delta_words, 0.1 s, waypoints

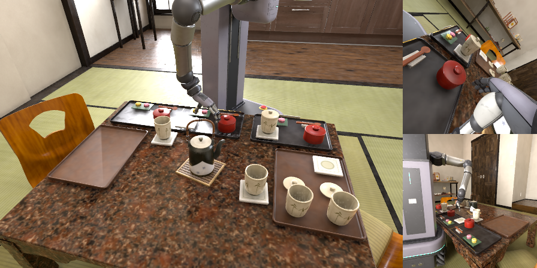R 10 583 943, 0 100 0, 85 0 -52, 81, tips 13 -19 99, 18 97 99, 4 97 101, -10 98 98. Base. Camera 996, -2 58 81, 100 3 0

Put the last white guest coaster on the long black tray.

R right 81 up 14 near 56 cw 14t500500500i500500500m500501499r500500500
